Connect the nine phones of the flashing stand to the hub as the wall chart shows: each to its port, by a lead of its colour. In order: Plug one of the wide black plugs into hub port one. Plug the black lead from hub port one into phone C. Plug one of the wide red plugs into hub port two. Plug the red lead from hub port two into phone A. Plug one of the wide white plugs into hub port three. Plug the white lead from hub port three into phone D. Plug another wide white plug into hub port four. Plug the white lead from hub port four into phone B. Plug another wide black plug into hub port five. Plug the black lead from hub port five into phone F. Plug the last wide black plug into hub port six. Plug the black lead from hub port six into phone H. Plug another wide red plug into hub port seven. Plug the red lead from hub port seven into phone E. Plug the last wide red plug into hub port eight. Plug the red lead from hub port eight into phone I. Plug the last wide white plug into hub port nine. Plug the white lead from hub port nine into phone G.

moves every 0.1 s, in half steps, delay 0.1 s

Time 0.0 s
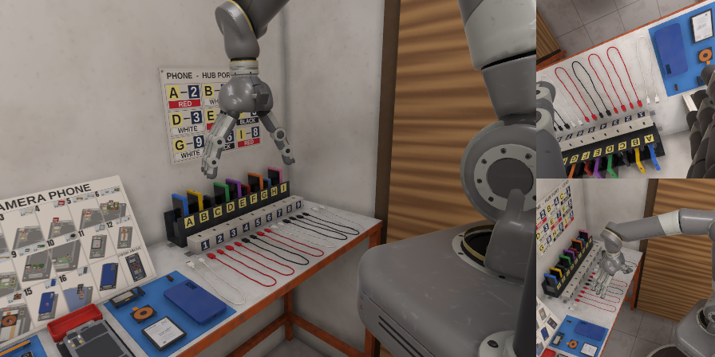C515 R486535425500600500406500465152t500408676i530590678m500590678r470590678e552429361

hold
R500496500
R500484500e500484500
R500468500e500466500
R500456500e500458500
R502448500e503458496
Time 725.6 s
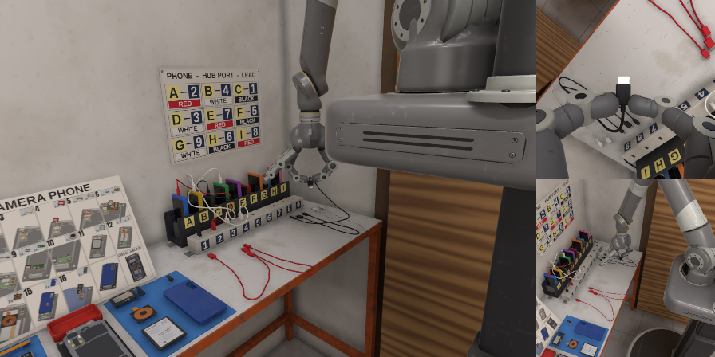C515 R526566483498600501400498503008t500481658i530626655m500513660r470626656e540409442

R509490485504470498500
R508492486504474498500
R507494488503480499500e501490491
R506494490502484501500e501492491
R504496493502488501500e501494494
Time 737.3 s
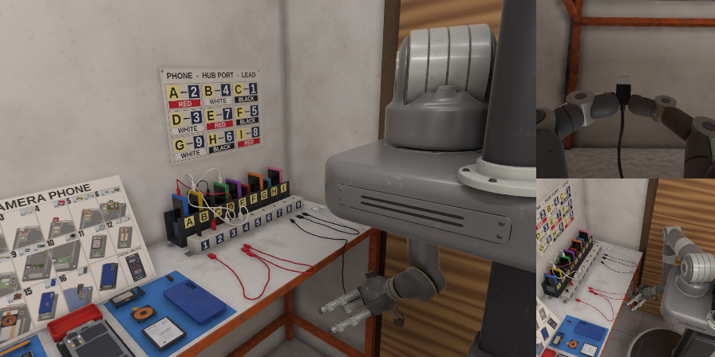C515 R555666475445562556427497431008t500481658i530626655m500513660r470626656e595527459

R500526500e502526501
R500518500e503518499
Re500506500
hold
hold
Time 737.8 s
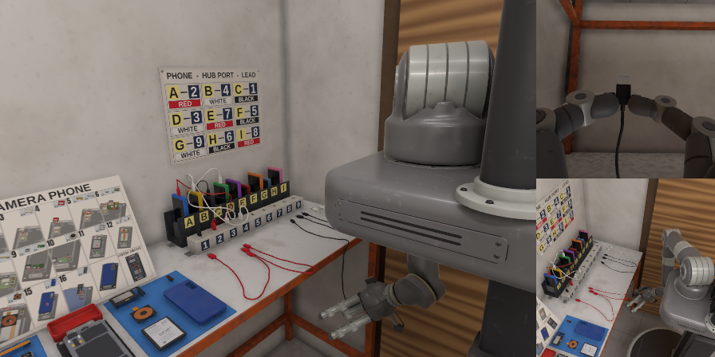C515 R555670475445562556427497431008t500481658i530626655m500513660r470626656e595532459

R500498500
R500496500
R500494500
R500494500
hold
hold
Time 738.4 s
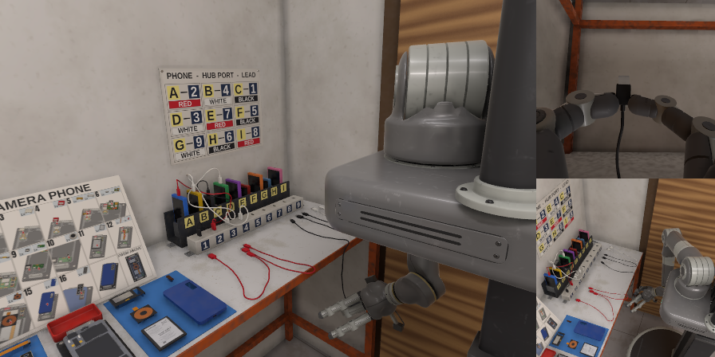C515 R555669475445562556427497431008t500481658i530626655m500513660r470626656e595531460

hold
Rt500502499m500497498
Rt500501500m500499500
Rt500498500m500502500
Rt500497500m500503500
Rt500495500m500505500
Rt500488501i500499501m500513500r500499501
Rt500492500m500512500
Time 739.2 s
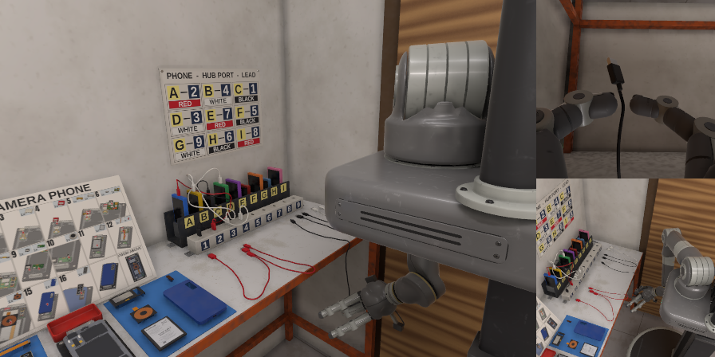C515 R555669475445562556427497431013t500478658i530626655m500515660r470626656e595531460

Rt500494500
Ri500499501
hold
hold
hold
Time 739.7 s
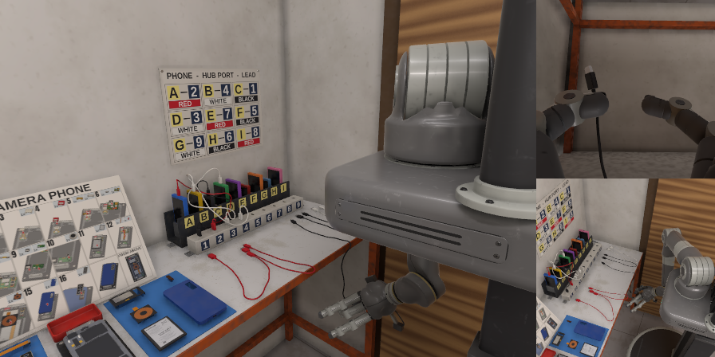C515 R555669475445562556427497431033t500470658i530625656m500527660r470625656e595531460

hold
hold
hold
hold
hold
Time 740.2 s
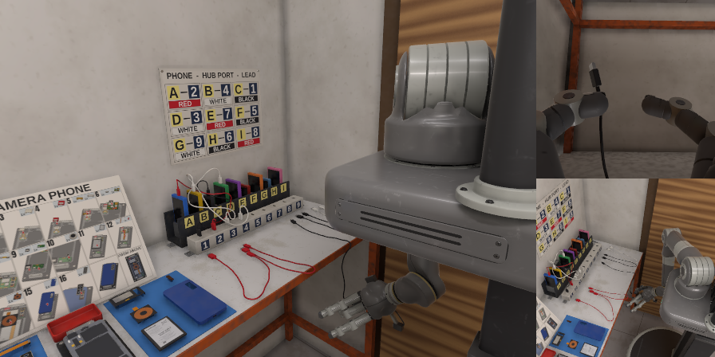C515 R555669475445562556427497431034t500470658i530625657m500527660r470625657e595531460

hold
hold
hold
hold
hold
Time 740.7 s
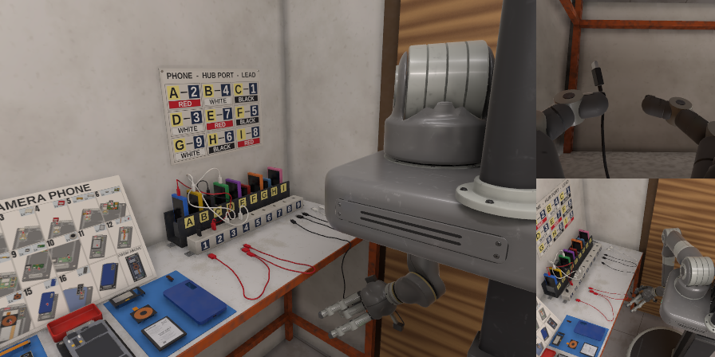C515 R555669475445562556427497431034t500470658i530625657m500527660r470625657e595531460

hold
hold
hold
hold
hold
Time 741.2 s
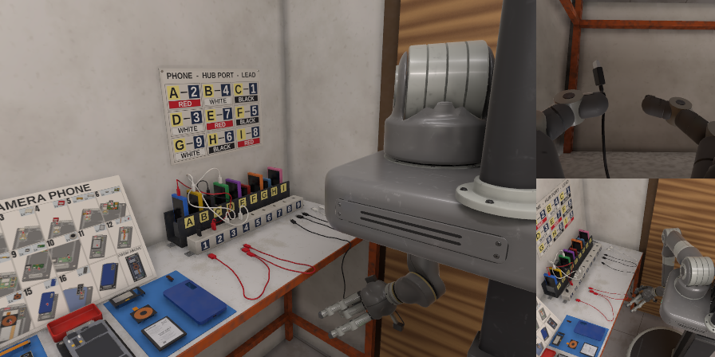C515 R555669475445562556427497431034t500470658i530625657m500527660r470625657e595531460

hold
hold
R506500494t500502500
R512500488t500505499i500498502m500496499r500498502
R513500487499494497500t500503500i500500501m500497500r500499500
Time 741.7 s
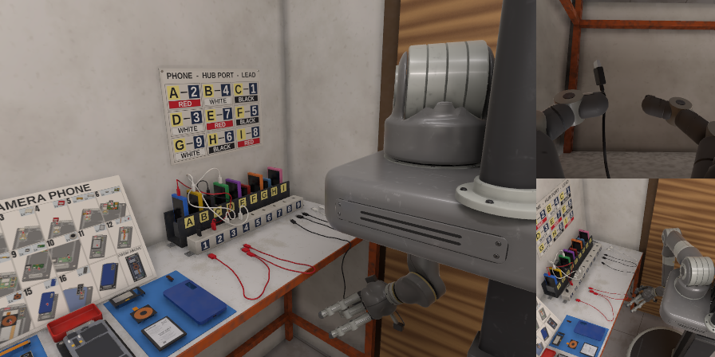C515 R555669475445562556427497431033t500470658i530625657m500527660r470625657e596531459

R511498490497486493500t500504499i500498502m500495498r500498502
R508498495496478491500t500506498i500493506m500491496r500495504
R504500500495474490500t500499500i500499500m500498500r500501499
R503500502495472490500t500502499i500501499m500495499r500497503
R503500502495470490500t500497502i500505496m500505503r500504497
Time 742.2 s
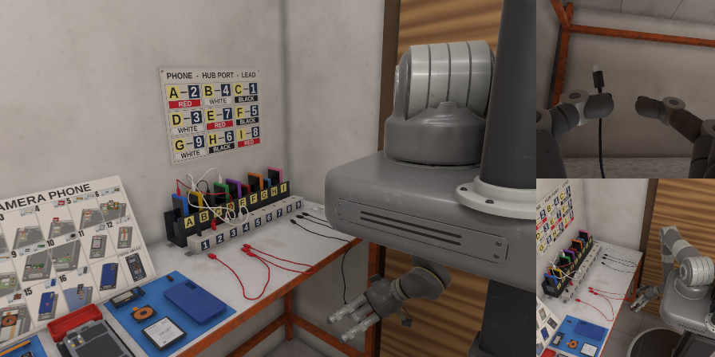C515 R558669472441567545438499421020t500476656i530617664m500519657r470621660e590527463

R502500501495470490500t500499501i500505496
R502500504495470490500i500505496
R501498503497476493500t500499500i500505496
R502500501498484496500
hold
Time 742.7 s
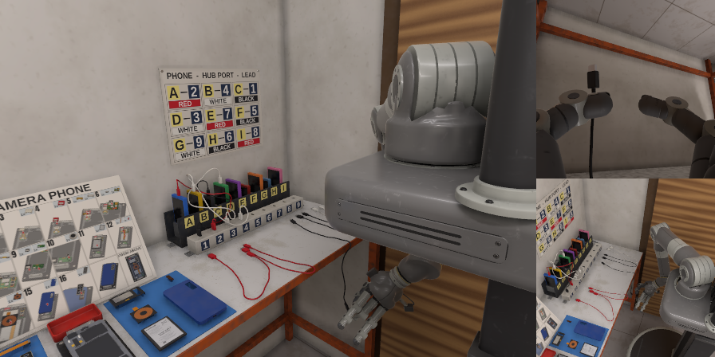C515 R558669472437573526462500408026t500474658i530622659m500524660r470624658e579523467

R500500500498498499500
hold
hold
R497500498501506498500
R492500498501514494500
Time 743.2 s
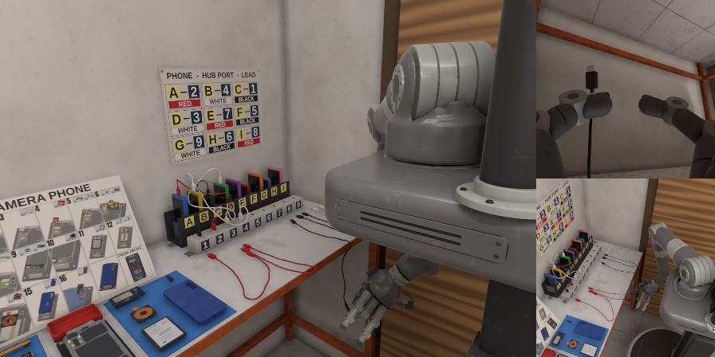C515 R559669472437574523465499406026t500474658i530625657m500524660r470624658e577523467

R488500497500522488500
R485500498501528487500
R483500497502532485500
R483502497502534485500
R485502498502534485500
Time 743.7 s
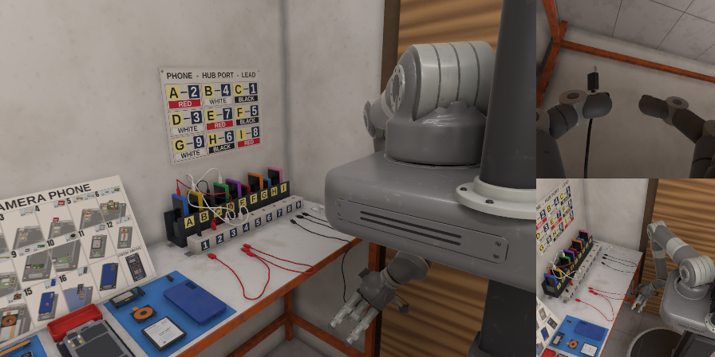C515 R556670472452580536446505416027t500474658i530625657m500524660r470624658e574519468

R487500502504532486500
R492500509503532488500
R498500515501532487500
R500500519500534484500
R501500522502534485500
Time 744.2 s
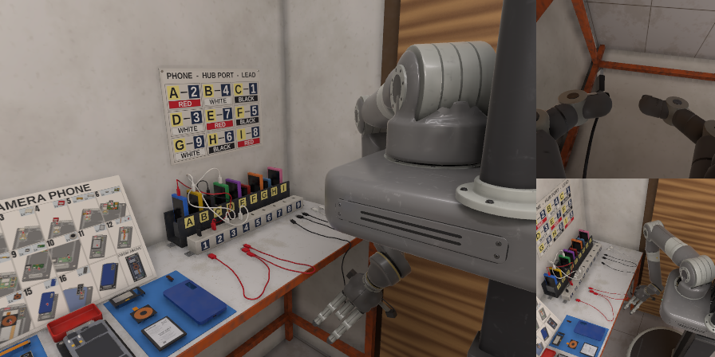C515 R554670474476584549423515437027t500474658i530625657m500524660r470624658e568518469

R503500523504532486500e464498502
R503500523504530486500e465500500
R501500517503524488500
R500500512502518492500
R500500507502510497500
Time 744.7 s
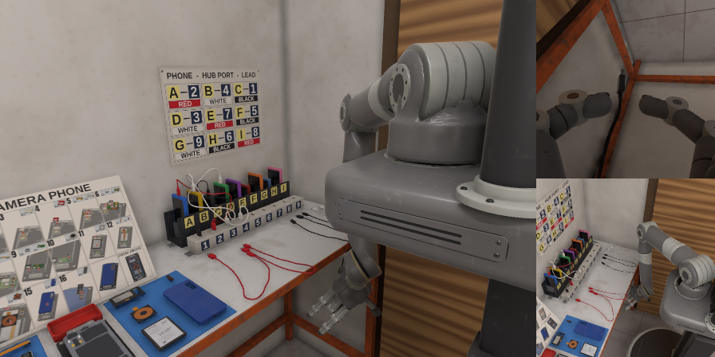C515 R555670480502584554412527462027t500474658i530625657m500524660r470624658e558517470

hold
hold
hold
R499506502500504500500
R498514503501508503500
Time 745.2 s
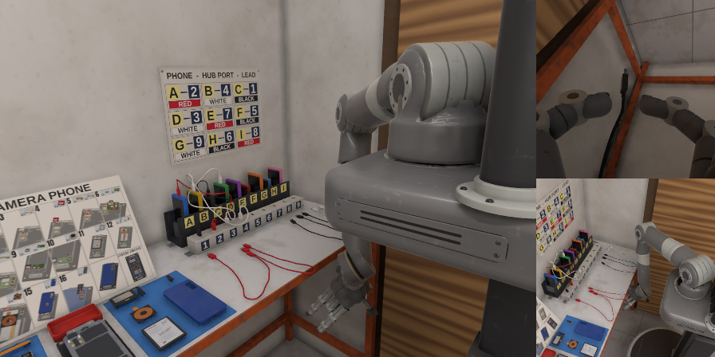C515 R555670481506583555410528466027t500474658i530625657m500524660r470624658e556517470

R499522506500512504500
R498524511500516504500
R498520515501512503500
R500512516501508503500e510508499
R502504515
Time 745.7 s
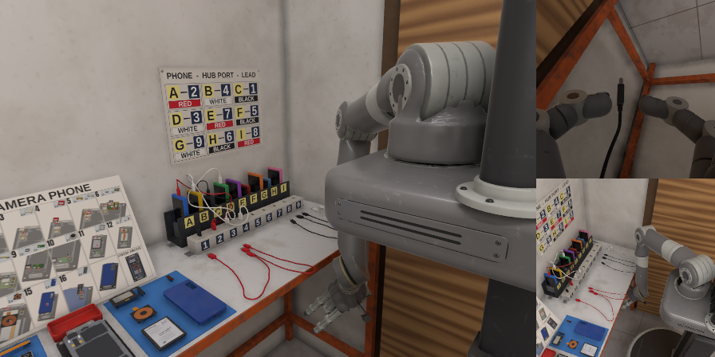C515 R555676484509583554406526477027t500474658i530625657m500524660r470624658e556522469

R504500509
hold
hold
hold
Rt500506500m500495500
hold
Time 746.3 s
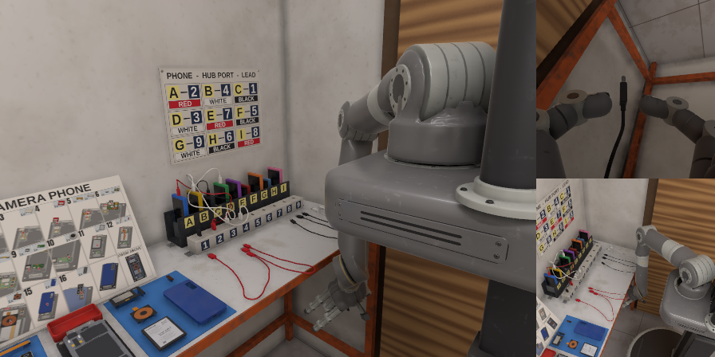C515 R555676485509584554406525478027t500474658i530625657m500524660r470624658e558522469

Rm500495500
Rt500503500m500495500
Rt500502500m500495500
Rt500502500m500495500
Rt500503500m500495500
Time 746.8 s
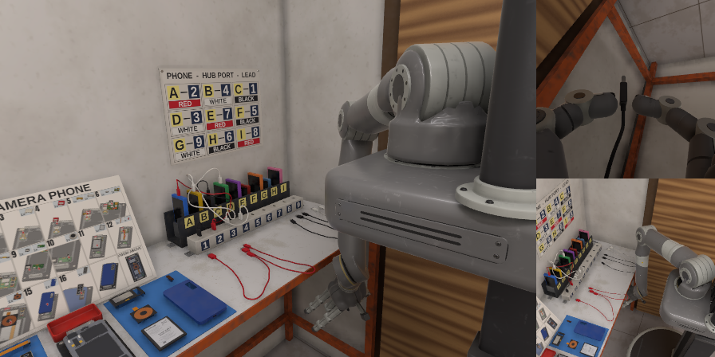C515 R555676485509584554406525478013t500480658i530625657m500516660r470624658e558522469

Rt500504500m500495500
Rt500504500m500495500
Rt500504500m500495500
Rt500500499m500499499
Rt500504497i500496503m500491495r500499501
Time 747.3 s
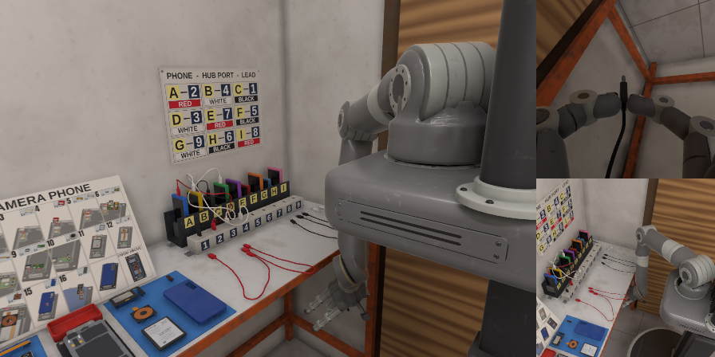C515 R555676485509584554406525478004t500483658i530625657m500511661r470624658e558522469

Rt500509494i500493506m500484489r500496504
Rt500513492i500493506m500479486r500492507
R499500502i500492506m500481487r500491507
Rt500514492i500492506m500480487r500492506
R500500500i500492506r500492506
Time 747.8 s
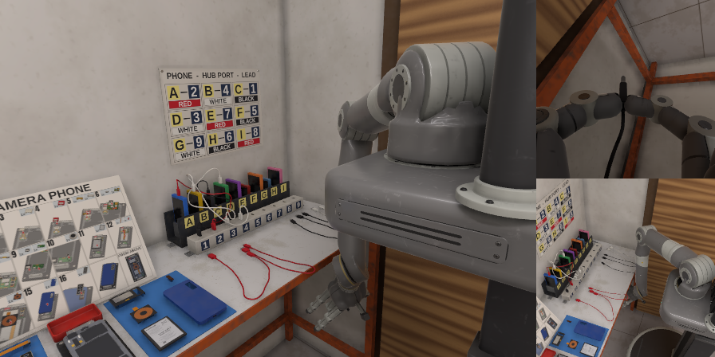C515 R555676485509584554406525478001t500484657i530616664m500509659r470615665e558522469

Ri500492505m500479487r500492505
Ri500492505r500492505
Ri500512491r500508494
Ri500513491m500479486
Ri500512491r500512492
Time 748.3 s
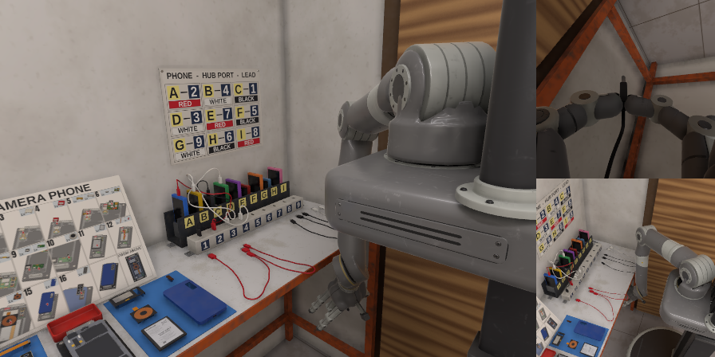C515 R555676485509584554406525478001t500485657i530613666m500509659r470611668e557522469

Ri500508493r500507494
Ri500507494r500505496
Rr500505496
hold
hold
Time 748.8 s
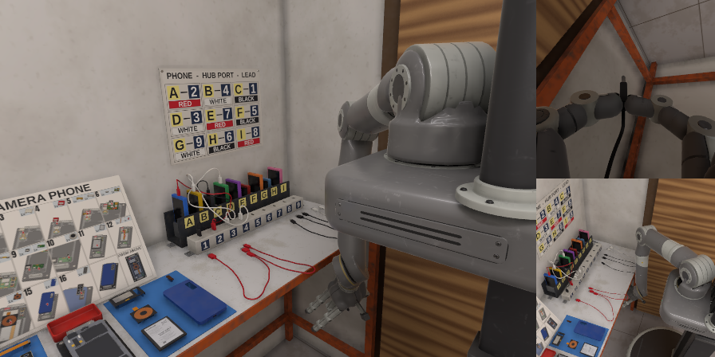C515 R555676485509584554406525478001t500485657i530626656m500509659r470621660e558522469

hold
hold
R506490494
R512480488
R518470483
R523462477e522468506
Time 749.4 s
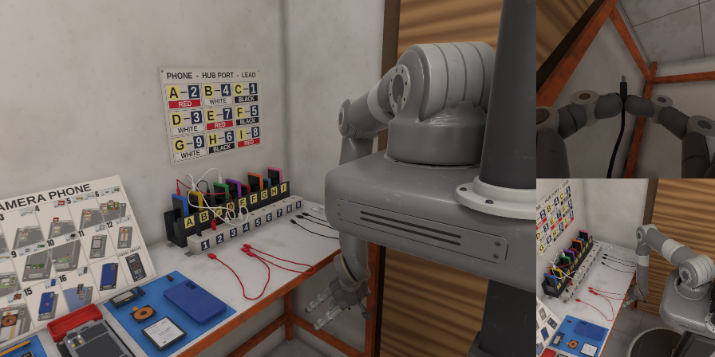C515 R556674484509584554406525478001t500485657i530626656m500509659r470623658e558520469

R524458475e525468505
R525458473e523468504
R524458475e521468503
R524458475e522470502
R527458474e522468502
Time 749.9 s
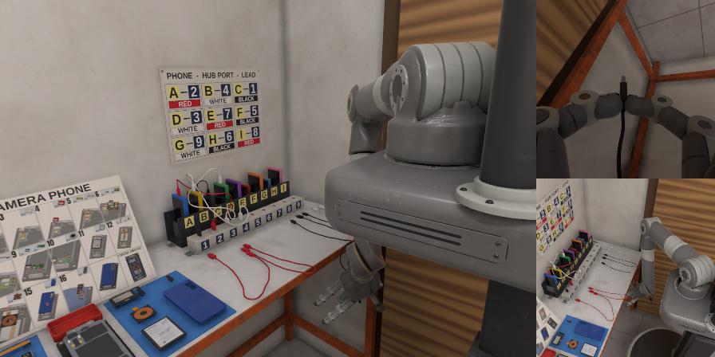C515 R563662477509584554406525478001t500485657i530626656m500509659r470623658e564511471

R526458476e523470500
R524458475e523468500
R524458475e524470498
R524458475e523470500
R524460475e520468498
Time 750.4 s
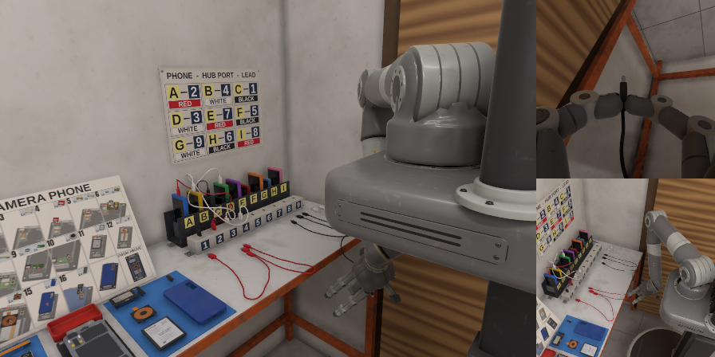C515 R570650470509584554406525478001t500485657i530626656m500509659r470623658e571501471

R520470482e517474499
R513480487e514482499
R506490494
hold
R500500500
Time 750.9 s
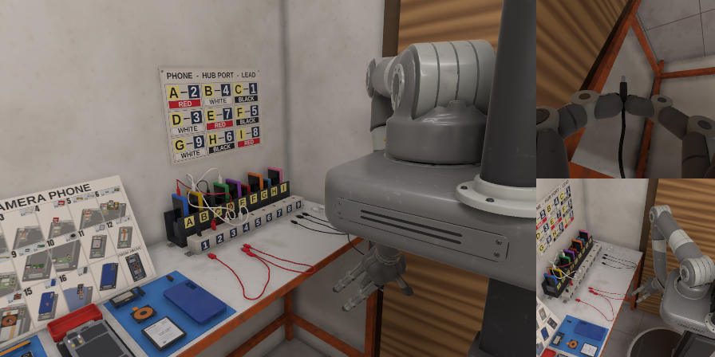C515 R575643465509584554406525478001t500485657i530626656m500509659r470623658e575496470

hold
hold
hold
hold
hold
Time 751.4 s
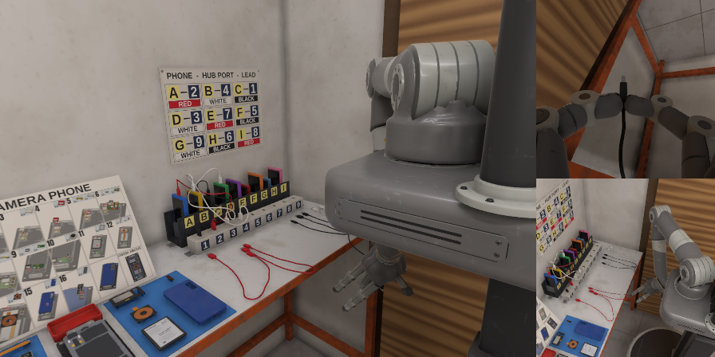C515 R575643465509584554406525478001t500485657i530626656m500509659r470623658e575496470

R500496500
R500484500e500484500
R500468500e500468500
R500456500e500456500
R500452500e497450501
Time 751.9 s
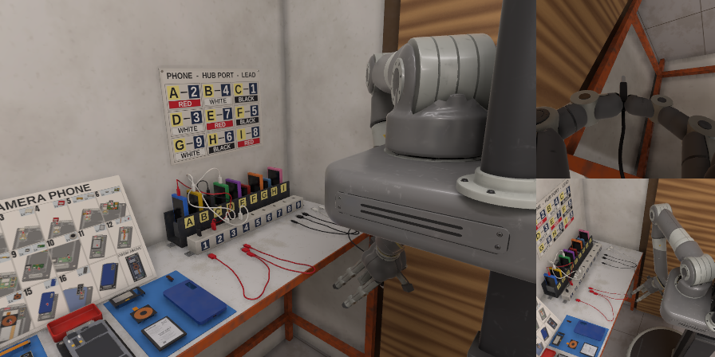C515 R575639466509584554406525478001t500485657i530626656m500509659r470623658e575492470

R500454500e497454501
R500464500e502462501
R500478500e500480500
Re500494500
hold
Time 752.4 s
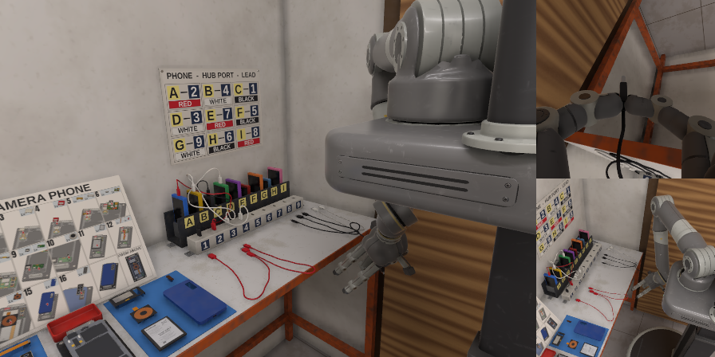C515 R575628466509584554406525478001t500485657i530626656m500509659r470623658e575481470

hold
hold
hold
hold
hold
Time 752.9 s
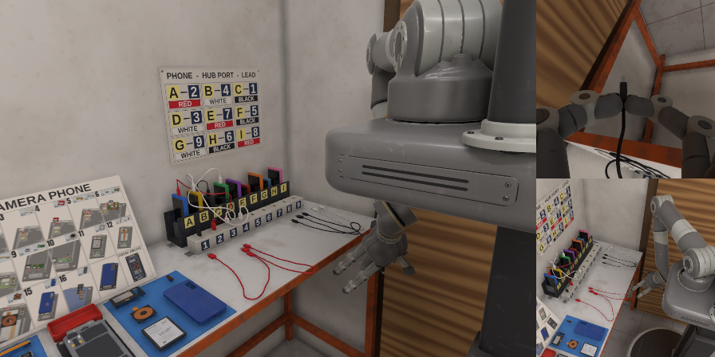C515 R575628466509584554406525478001t500485657i530626656m500509659r470623658e575481470

hold
R500488500
R500474500
R500454500e499448497
R500436500e500430493
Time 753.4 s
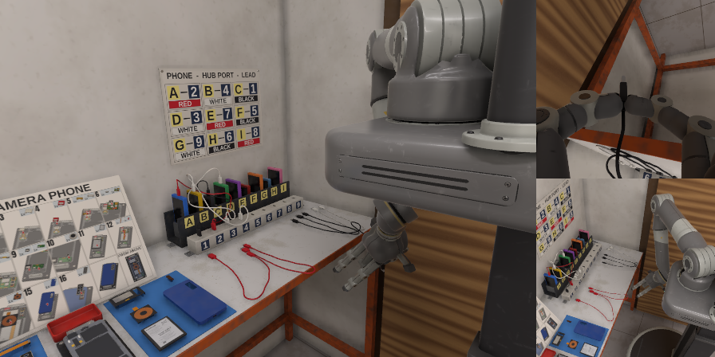C515 R575625466509584554406525478001t500485657i530626656m500509659r470623658e575478470

R493428503499502502500e498418487
R484428507499506506500e497412482
R473440514497512512500e499416478
R460452520496516519500
R451460524495518520500
